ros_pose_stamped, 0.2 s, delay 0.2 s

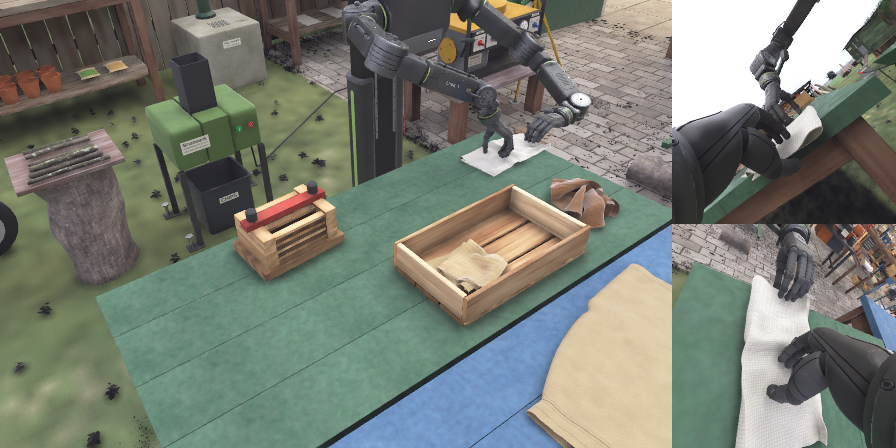R 516 -56 18, -12 -17 -98, 55 81 -20, 33, tips 12 17 104, 18 63 105, 3 62 106, -11 63 102, -24 65 92. L 531 102 -1, -1 -70 -71, 1 71 -70, 29, tips 13 -20 104, 18 -60 105, 4 -63 105, -10 -62 102, -23 -62 91. Base. Camera 1434 -1239 858, -67 44 -60, 59 81 -6
right_pose: {position: {x: 0.5156, y: -0.0559, z: 0.0179}, orientation: {x: -0.295, y: -0.950, z: 0.098, w: 0.032}}
right_gripper: {position: 0.0333}
right_thumb: {thumb_x: 0.0122, thumb_y: 0.0166, thumb_z: 0.1043}
right_index: {index_x: 0.0178, index_y: 0.0627, index_z: 0.1053}
right_middle: {middle_x: 0.0034, middle_y: 0.0624, middle_z: 0.1056}
right_ring: {ring_x: -0.0106, ring_y: 0.0628, ring_z: 0.1021}
right_little: {little_x: -0.0236, little_y: 0.0647, little_z: 0.0919}
left_pose: {position: {x: 0.5310, y: 0.1019, z: -0.0005}, orientation: {x: -0.009, y: -0.925, z: 0.380, w: 0.004}}
left_gripper: {position: 0.0295}
left_thumb: {thumb_x: 0.0130, thumb_y: -0.0195, thumb_z: 0.1041}
left_index: {index_x: 0.0179, index_y: -0.0605, index_z: 0.1050}
left_middle: {middle_x: 0.0036, middle_y: -0.0627, middle_z: 0.1048}
left_ring: {ring_x: -0.0103, ring_y: -0.0615, ring_z: 0.1025}
left_little: {little_x: -0.0229, little_y: -0.0624, little_z: 0.0913}
base: {forward: 0.0000, left: 0.0000, turn_left: 0.000}

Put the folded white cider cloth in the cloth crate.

right_pose: {position: {x: 0.5154, y: -0.0560, z: 0.0151}, orientation: {x: -0.295, y: -0.950, z: 0.100, w: 0.033}}
right_gripper: {position: 0.0357}
right_thumb: {thumb_x: 0.0123, thumb_y: 0.0173, thumb_z: 0.1043}
right_index: {index_x: 0.0179, index_y: 0.0669, index_z: 0.1053}
right_middle: {middle_x: 0.0034, middle_y: 0.0630, middle_z: 0.1062}
right_ring: {ring_x: -0.0105, ring_y: 0.0632, ring_z: 0.1021}
right_little: {little_x: -0.0236, little_y: 0.0649, little_z: 0.0919}
left_pose: {position: {x: 0.5318, y: 0.1021, z: 0.0040}, orientation: {x: -0.009, y: -0.925, z: 0.380, w: 0.004}}
left_gripper: {position: 0.0178}
left_thumb: {thumb_x: 0.0127, thumb_y: -0.0251, thumb_z: 0.1047}
left_index: {index_x: 0.0179, index_y: -0.0525, index_z: 0.1056}
left_middle: {middle_x: 0.0037, middle_y: -0.0553, middle_z: 0.1052}
left_ring: {ring_x: -0.0102, ring_y: -0.0530, ring_z: 0.1025}
left_little: {little_x: -0.0230, little_y: -0.0551, little_z: 0.0914}
base: {forward: 0.0000, left: -0.0001, turn_left: 0.000}
